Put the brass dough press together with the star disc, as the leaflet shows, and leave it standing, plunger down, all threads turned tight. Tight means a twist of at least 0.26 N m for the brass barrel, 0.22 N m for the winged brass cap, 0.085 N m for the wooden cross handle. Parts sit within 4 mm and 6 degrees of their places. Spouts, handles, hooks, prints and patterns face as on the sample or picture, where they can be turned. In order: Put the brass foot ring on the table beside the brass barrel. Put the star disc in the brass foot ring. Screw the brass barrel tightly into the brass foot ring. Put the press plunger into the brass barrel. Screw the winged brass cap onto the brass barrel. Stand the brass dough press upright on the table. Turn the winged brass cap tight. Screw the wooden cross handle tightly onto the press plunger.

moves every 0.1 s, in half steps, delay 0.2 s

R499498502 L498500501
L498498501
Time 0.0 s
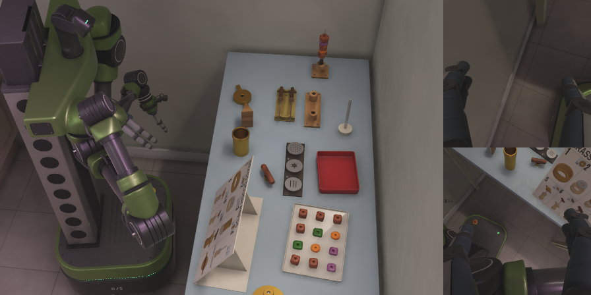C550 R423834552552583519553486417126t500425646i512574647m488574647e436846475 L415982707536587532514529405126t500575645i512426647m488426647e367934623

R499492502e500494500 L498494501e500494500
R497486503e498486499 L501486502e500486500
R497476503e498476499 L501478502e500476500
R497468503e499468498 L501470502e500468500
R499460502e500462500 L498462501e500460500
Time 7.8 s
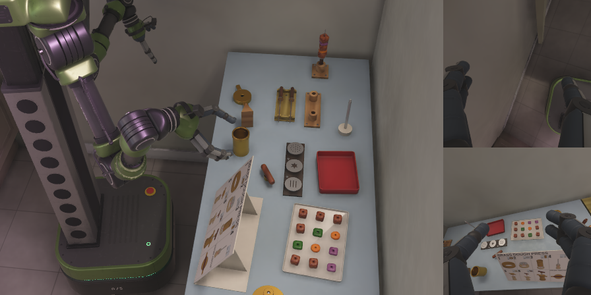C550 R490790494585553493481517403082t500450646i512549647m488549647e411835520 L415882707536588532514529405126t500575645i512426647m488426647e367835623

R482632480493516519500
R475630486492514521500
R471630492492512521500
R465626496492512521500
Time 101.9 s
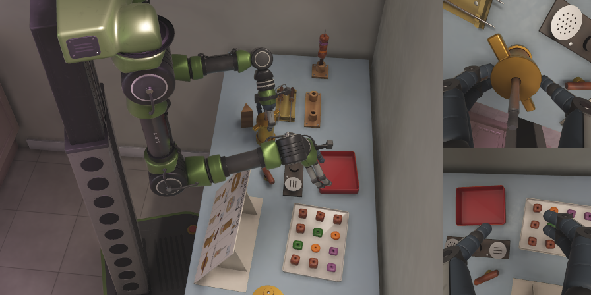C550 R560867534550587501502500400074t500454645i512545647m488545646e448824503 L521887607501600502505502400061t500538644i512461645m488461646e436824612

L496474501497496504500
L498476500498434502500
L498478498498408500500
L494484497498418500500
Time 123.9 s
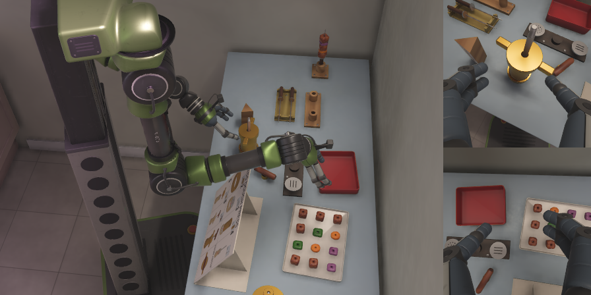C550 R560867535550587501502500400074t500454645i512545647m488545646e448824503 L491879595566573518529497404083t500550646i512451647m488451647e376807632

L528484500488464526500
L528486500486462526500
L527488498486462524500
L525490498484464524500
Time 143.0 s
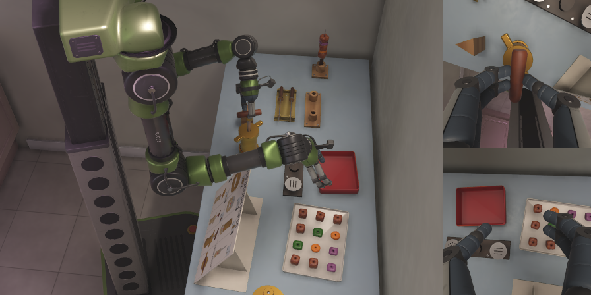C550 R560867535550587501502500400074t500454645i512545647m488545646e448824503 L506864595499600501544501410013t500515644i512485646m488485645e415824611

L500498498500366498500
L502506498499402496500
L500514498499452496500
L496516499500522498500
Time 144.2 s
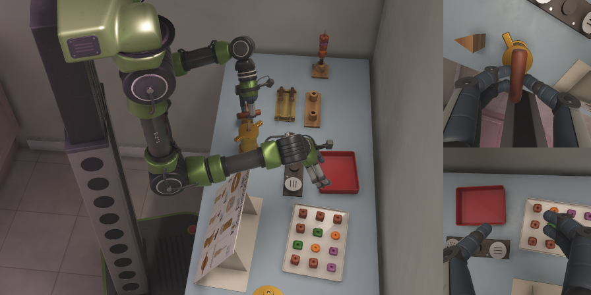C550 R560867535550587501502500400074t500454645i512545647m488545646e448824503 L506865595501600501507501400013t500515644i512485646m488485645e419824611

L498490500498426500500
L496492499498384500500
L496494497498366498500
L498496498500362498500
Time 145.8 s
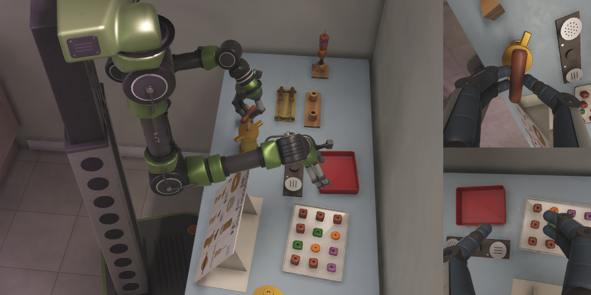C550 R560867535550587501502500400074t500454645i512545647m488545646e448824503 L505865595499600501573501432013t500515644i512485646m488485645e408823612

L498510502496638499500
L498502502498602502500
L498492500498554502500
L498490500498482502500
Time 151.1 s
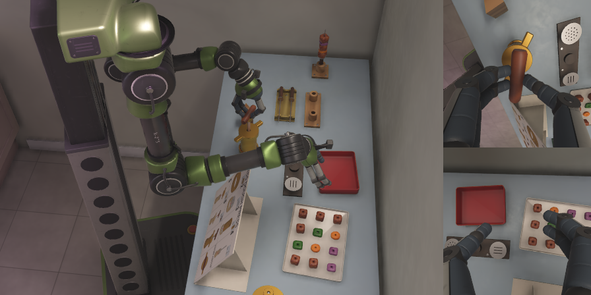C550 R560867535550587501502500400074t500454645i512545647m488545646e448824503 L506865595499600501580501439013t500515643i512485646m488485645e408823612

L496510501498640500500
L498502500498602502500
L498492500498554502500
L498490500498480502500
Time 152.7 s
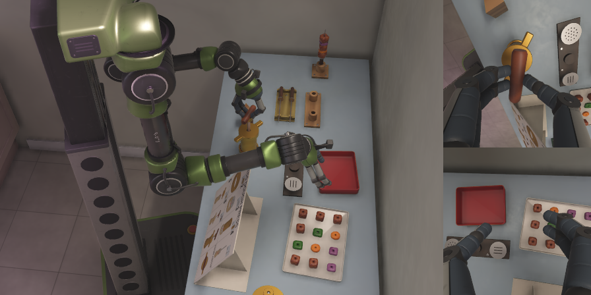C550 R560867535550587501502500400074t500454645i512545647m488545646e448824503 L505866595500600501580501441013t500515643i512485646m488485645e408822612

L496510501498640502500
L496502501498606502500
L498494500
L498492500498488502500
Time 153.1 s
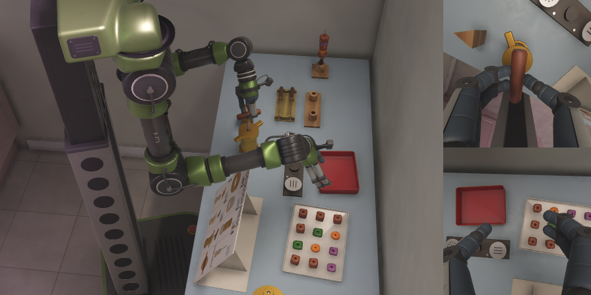C550 R560867534550587501502500400074t500454645i512545647m488545646e448824503 L506866595501600501514501401013t500515643i512485646m488485645e419824611

L498492500498426502500
L496492497498384500500
L496494497500366500500
L498496498500362498500
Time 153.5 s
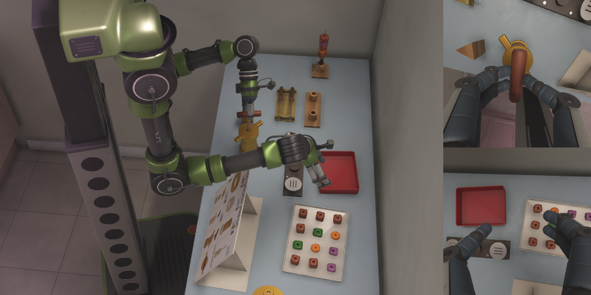C550 R561867535550587501502500400074t500454645i512545647m488545646e448824503 L506865596499600501533501406013t500515643i512485646m488485645e415824611

L500496498500364498500
L502504498499398496500
L500512498
L496516497500514498500
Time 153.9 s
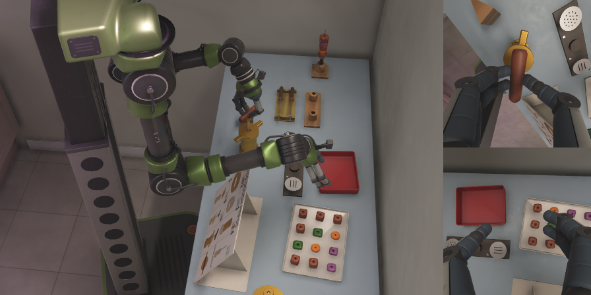C550 R560867535550587501502500400074t500454645i512545647m488545646e448824503 L505865596498600501586502449013t500515643i512485646m488485645e406822613

L494512499500574500500
L496512501500616500500
L496512501498634500500
L498512502498640500500
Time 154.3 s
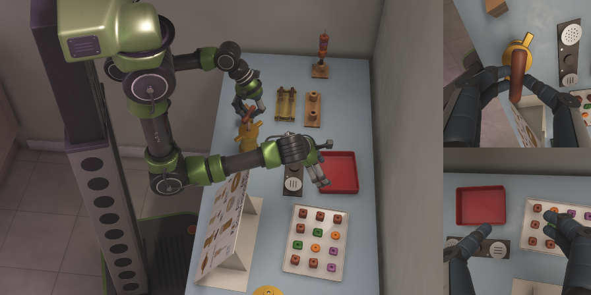C550 R560867535550587501502500400074t500454645i512545647m488545646e448824503 L505866595499600501576501435013t500515643i512485646m488485645e408822612

L496510501498642502500
L496504501498612502500
L498494500
L498492500498494502500
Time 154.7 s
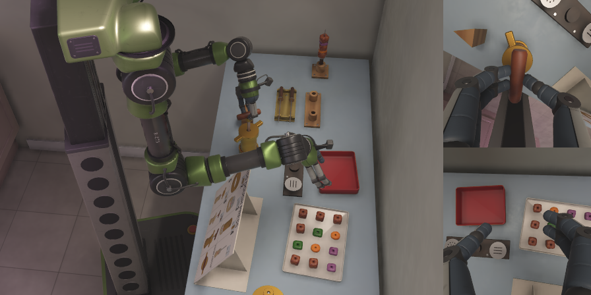C550 R560867534550587501502500400074t500454645i512545647m488545646e448824503 L506866595500600501516501401013t500515643i512485646m488485645e419824611

L498492500498432500500
L496492499498388500500
L496494497498368500500
L499494496500362498500
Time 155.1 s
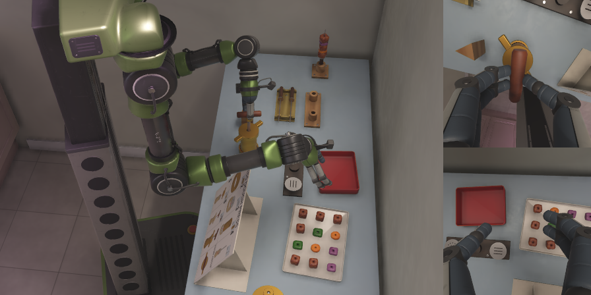C550 R561867535550587501502500400074t500454645i512545647m488545646e448824503 L506865596499600501531501405013t500515643i512485646m488485645e415824611

L501496496500362498500
L503502496501394496500
L500512498499438496500
L498516500
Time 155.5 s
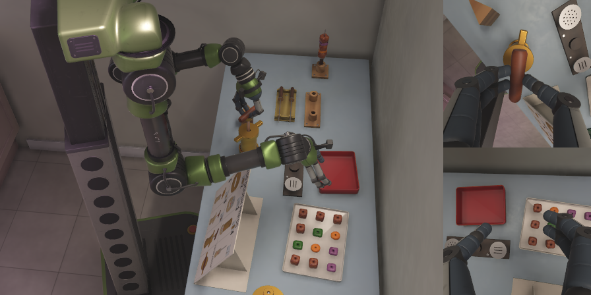C550 R560867535550587501502500400074t500454645i512545647m488545646e448824503 L505865595498600501585502448013t500515643i512485646m488485645e406822613

hold
hold
hold
L496510501500544502500
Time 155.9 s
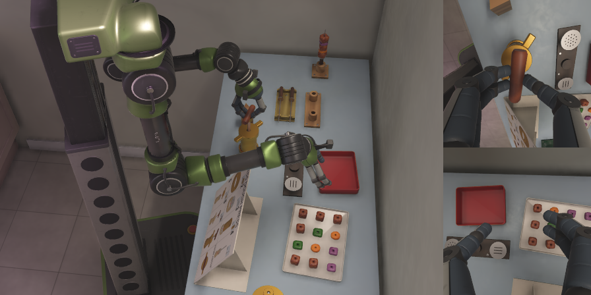C550 R560867535550587501502500400074t500454645i512545647m488545646e448824503 L506866595500600500593500464013t500515643i512485646m488485645e405822614

L496510501500588502500
L496512501500624500500
L496512499498638500500
L496512499498642500500
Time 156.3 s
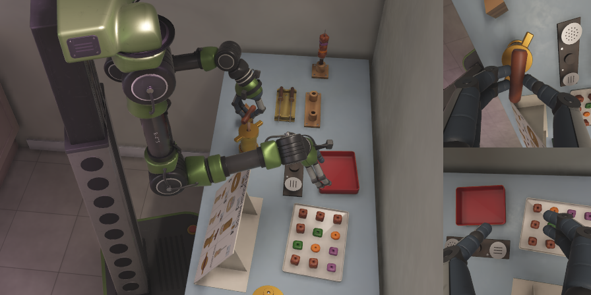C550 R560867535550587501502500400074t500454645i512545647m488545646e448824503 L506866595499600501573501432013t500515643i512485646m488485645e408823612

L496510501498640500500
L496502501498602502500
L498492500498554502500
L498492500498480502500
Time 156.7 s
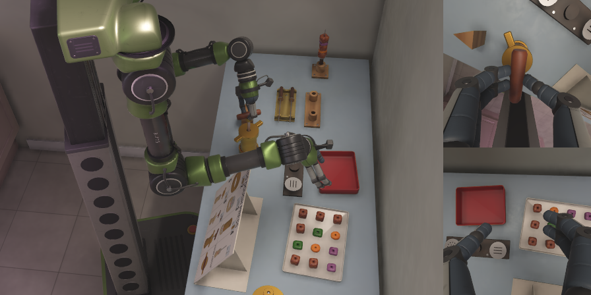C550 R560867535550587501502500400074t500454645i512545647m488545646e448824503 L506866595501600501506501400013t500515643i512485646m488485645e419824611

L498492500498422500500
L496494499498380500500
L496494497498366500500
L498496498500364498500
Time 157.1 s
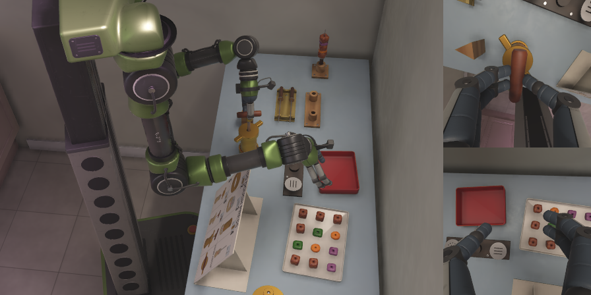C550 R561867535550587501502500400074t500454645i512545647m488545646e448824503 L506865596500600501525501403013t500515643i512485646m488485645e414824611

L500496498500368498500
L503504496499402496500
L500512498
L496514497500514498500
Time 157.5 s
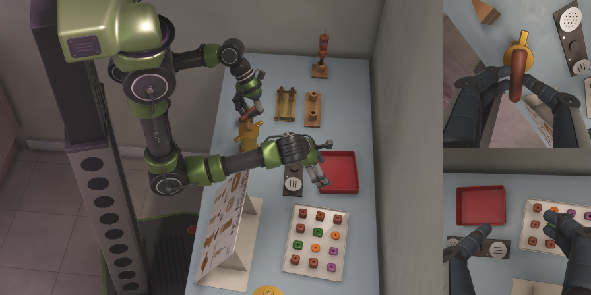C550 R560867535550587501502500400074t500454645i512545647m488545646e448824503 L505865596498600501586502450013t500515643i512485646m488485645e406822613

L494512499500572500500
L496512501500614500500
L496512501498634500500
L496512501498642500500
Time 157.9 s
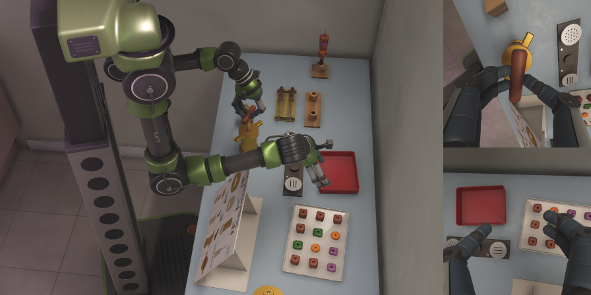C550 R560867535550587501502500400074t500454645i512545647m488545646e448824503 L505866595500600501576501435013t500515643i512485646m488485645e407822612

L496510501498644502500
L498504502498612502500
L498494500498566502500
L498492500498494502500
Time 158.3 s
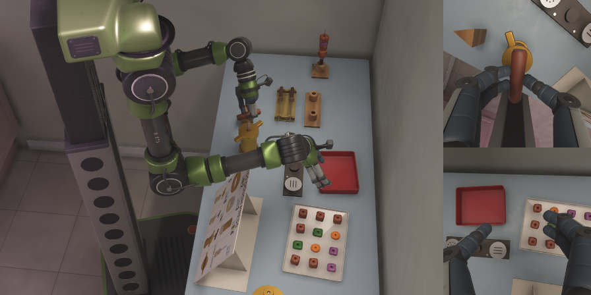C550 R560867534550587501502500400074t500454645i512545647m488545646e448824503 L506866595501600501515501401013t500515643i512485646m488485645e419824611

L498492500498432500500
L496492497500386500500
L496494497500368500500
L498494498498364498500
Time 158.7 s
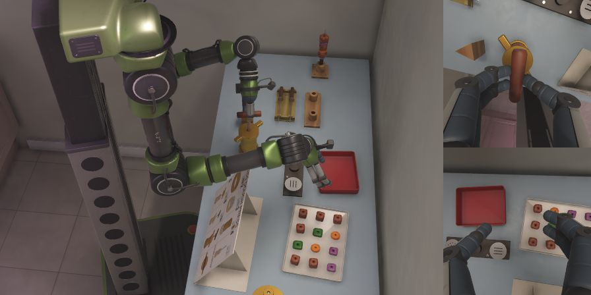C550 R561867535550587501502500400074t500454645i512545647m488545646e448824503 L506865596500600501522501402013t500515643i512485646m488485645e415824611

L500496498498364498500
L502502498499394496500
L500512498499436496500
L496516497500502498500
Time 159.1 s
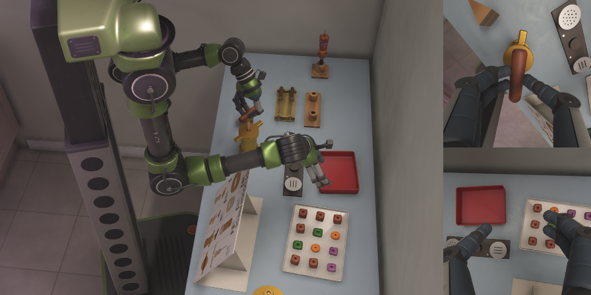C550 R560867535550587501502500400074t500454645i512545647m488545646e448824503 L505865596498600501585502447013t500515643i512485646m488485645e406822613

L494512499500562500500
L496512501502608500500
L496512501500632500500
L496512499498642500500
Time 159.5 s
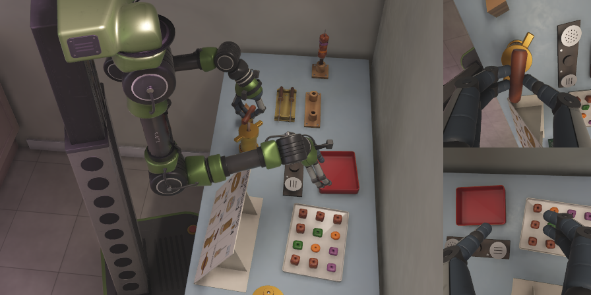C550 R560867535550587501502500400074t500454645i512545647m488545646e448824503 L506866595500600501584501445013t500515643i512485646m488485645e407822612

L496512499498644502500
L496506501498620502500
L498496502498576502500
L498492500498510502500
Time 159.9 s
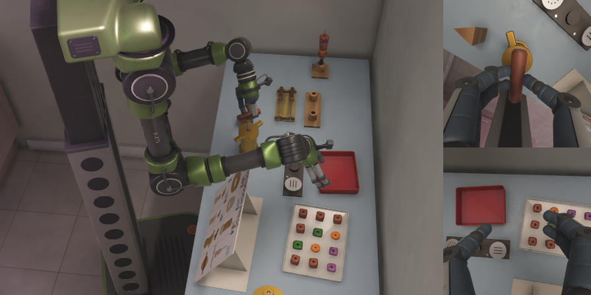C550 R560867535550587501502500400074t500454645i512545647m488545646e448824503 L506866595501600502519501402013t500515643i512485646m488485645e418824611

L498492500498442502500
L496492497498394500500
L496494497498370498500
L496494497498364498500
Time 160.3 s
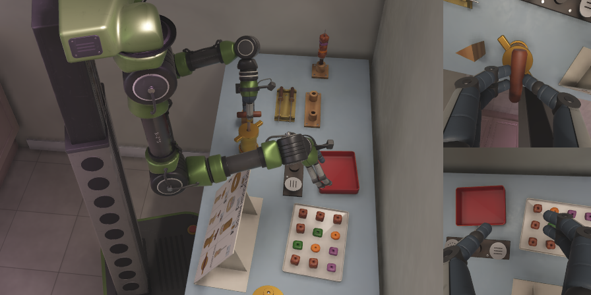C550 R561867535550587501502500400074t500454645i512545647m488545646e448824503 L506865596500600501518501402013t500515643i512485646m488485645e416824611

L500496498500364498500
L502500498498384498500
L502510498499428496500
L498514498
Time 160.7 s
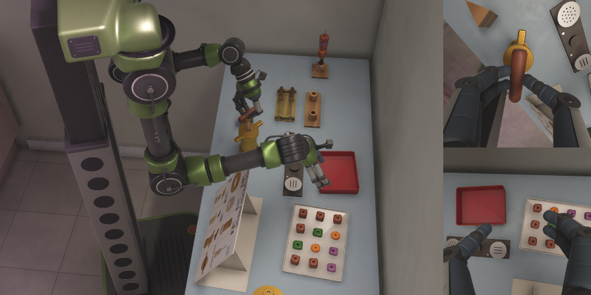C550 R560867535550587501502500400074t500454645i512545647m488545646e448824503 L505865595499600501587502451013t500515643i512485646m488485645e406822613

L496512499500492498500
hold
hold
hold
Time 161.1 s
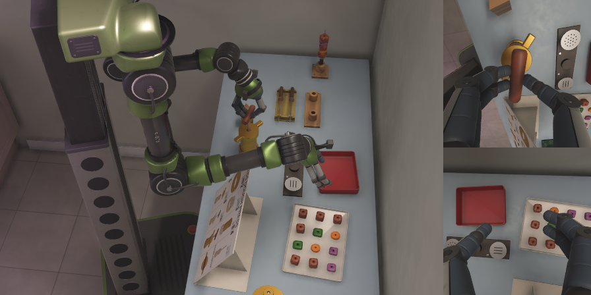C550 R560867535550587501502500400074t500454645i512545647m488545646e448824503 L506866595500600500593500464013t500515643i512485646m488485645e405822614

L496510499500544502500
L494510499500588502500
L496510501500624502500
L496510501498638500500
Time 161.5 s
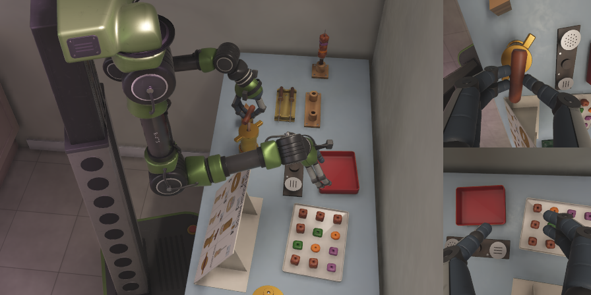C550 R560867535550587501502500400074t500454645i512545647m488545646e448824503 L506866595500600501585501447013t500515643i512485646m488485645e406822613

L496510501498642500500
L496510499498640500500
L496502499498602502500
L498492500498554502500
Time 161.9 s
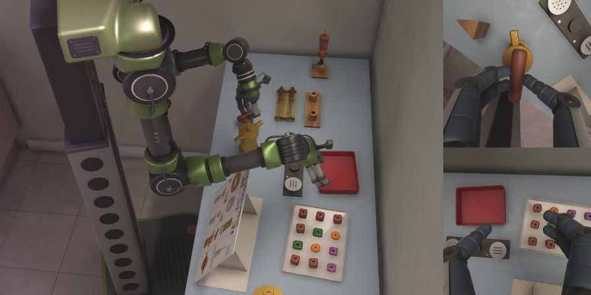C550 R560867534550587501502500400074t500454645i512545647m488545646e448824503 L506866595501600502531501405013t500515643i512485646m488485645e416824611

L498492500498480502500
L498492500498422500500
L496494497498380500500
L496494497498366500500
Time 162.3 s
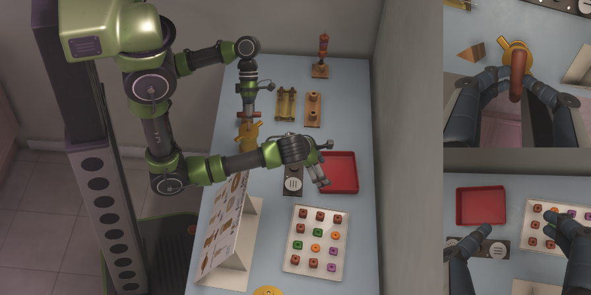C550 R561867535550587501502500400074t500454645i512545647m488545646e448824503 L506865596500600501517501401013t500515643i512485646m488485645e417824611

L498496498498364498500
L500496498500368498500
L502504498501402496500
L500512498
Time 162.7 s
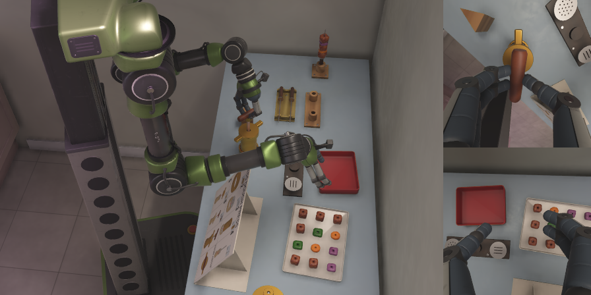C550 R560867535550587501502500400074t500454645i512545647m488545646e448824503 L505865595499600501576501435013t500515643i512485646m488485645e407822613

L496514499498514498500
L494512499500572500500
L496512501500616500500
L496512501500636500500
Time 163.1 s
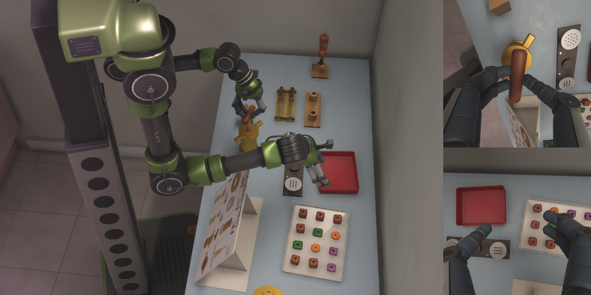C550 R560867535550587501502500400074t500454645i512545647m488545646e448824503 L506866595500600501586501449013t500515643i512485646m488485645e406822613

L496510501498642502500
L496510501498642502500
L498504500496610501500
L498494500496564501500
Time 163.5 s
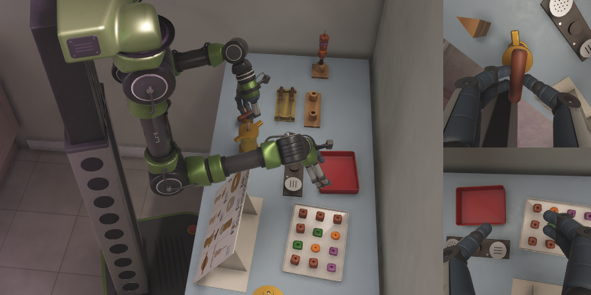C550 R560867534550587501502500400074t500454645i512545647m488545646e448824503 L506866595501600502525501403013t500515643i512485646m488485645e416824611

L498492500498494502500
L498492500500432500500
L496492497500388500500
L496494497498368500500
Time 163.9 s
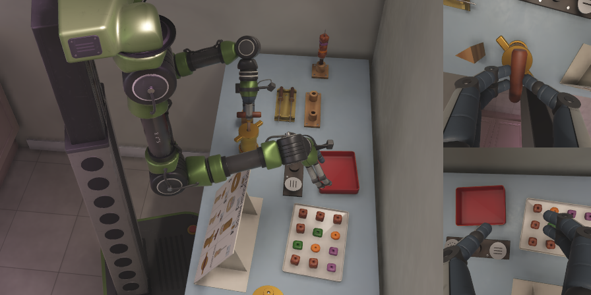C550 R561867535550587501502500400074t500454645i512545647m488545646e448824503 L506866596500600501513501401013t500515643i512485646m488485645e418824611

L498494498498364498500
L500496498500364498500
L502502498501394496500t500472485i500525488
L500514498499436496500
